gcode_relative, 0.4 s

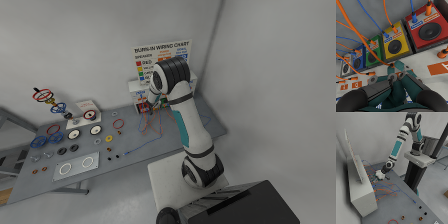R 686 42 177, 62 -20 -76, 78 10 62, 27, tips 0 40 59, -15 10 70, 13 4 141, -8 7 141, 11 0 74. Base. Camera 13 163 918, 57 -20 -80, -33 -94 0

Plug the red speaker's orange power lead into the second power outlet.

G91 G1 X7.0 Y-0.4 Z1.0 A4.3 B-1.2 C-5.6 S11.8
